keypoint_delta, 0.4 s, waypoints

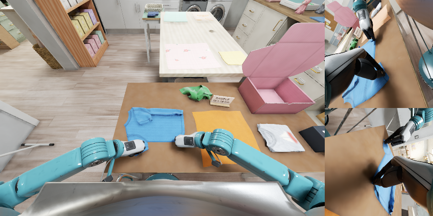R 94 547 190, 0 90 43, -100 0 0, 0, tips 14 40 125, 17 52 126, 6 44 63. L -112 543 131, -3 100 7, -89 0 -45, 0, tips 15 -40 125, 16 -53 126, 6 -44 64. Base. Head 0 54. Camera 1364, 0 81 58, 100 0 0

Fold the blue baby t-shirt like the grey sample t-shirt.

R500478526503516456503516456t502512496i501489496m500501499 L496472518507501479507501479t503478491i505523490m500499499 B500500500
